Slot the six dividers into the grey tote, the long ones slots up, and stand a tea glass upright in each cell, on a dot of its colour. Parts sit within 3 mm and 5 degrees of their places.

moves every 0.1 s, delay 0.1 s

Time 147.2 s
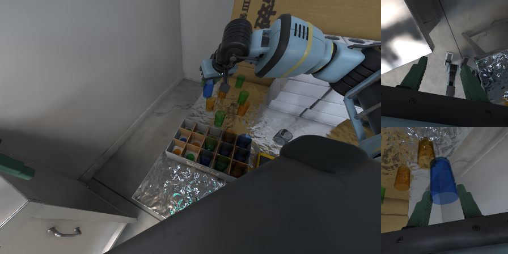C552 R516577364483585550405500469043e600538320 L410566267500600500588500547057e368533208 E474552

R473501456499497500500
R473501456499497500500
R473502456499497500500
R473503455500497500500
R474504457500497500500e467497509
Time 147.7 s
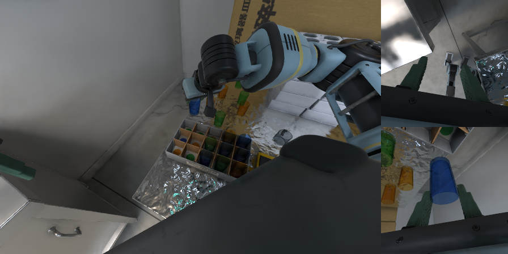C552 R502577342481585549407500464043e590537324 L410566267500600499588500547057e368533208 E474552

R478507463
R483508471499499500500
R489509481
R494508491
R497505496
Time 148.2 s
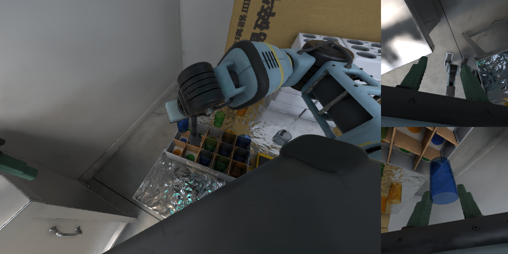C552 R492582326480585548408500462043e575539328 L410566268500600500588500547057e368533208 E474552

hold
hold
hold
R500510501
R500521502
R500530502e500514500
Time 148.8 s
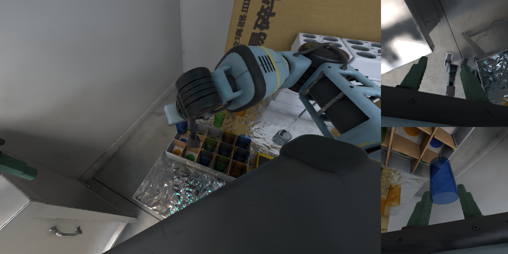C552 R492585326480585548408500462043e574540328 L410566268500600500588500547057e368533208 E474552

R500535501e498516499
R499530500
R499522500
R500512500
hold
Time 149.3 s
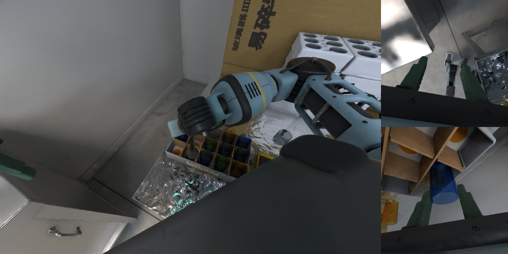C552 R492601326480585548408500462043e574549328 L410566267500600500588500547057e368533208 E474552

hold
hold
R501503499
R501506499
R500506500
R500504500
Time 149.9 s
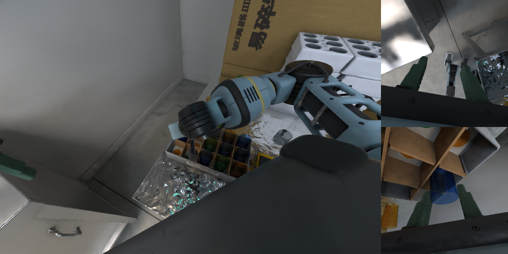C552 R492603326480585548408500462043e574550328 L410566267500600500588500547057e368533208 E474552

hold
hold
R500501500
R500502500500500500514
hold
hold
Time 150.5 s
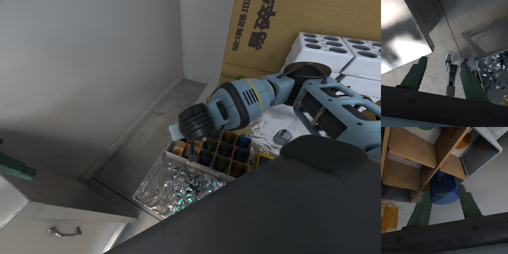C552 R492604326480585549408500461052e574550328 L410566267500600500588500547057e368533208 E474552

hold
R500498500
R500489500
R502478503
R512474514500501500500
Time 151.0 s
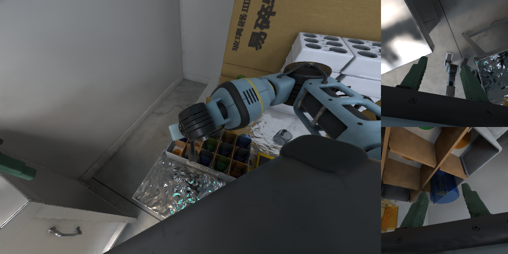C552 R492602326480585549408500461057e574549328 L410566267500600500588500547057e368533208 E474552

R523475526499502499500e530482495
R531482534e540484491
R534490538499501500500e543491487
R535496539499502500500e541497485
R535497541e536498484
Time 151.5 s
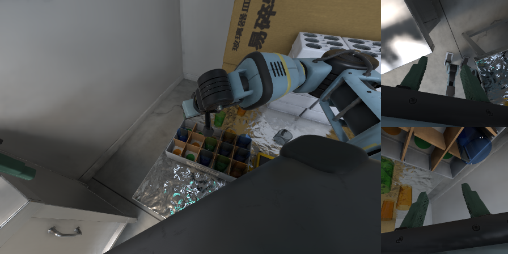C552 R505591340481586547407500464057e592542324 L410566267500600500588500547057e368533208 E474552

R536499541500501499500e533499484
R536500540500502499500e528499485
R535500540499502500500e524499486
R536500541499502500500e518500488
R536499540e516499489
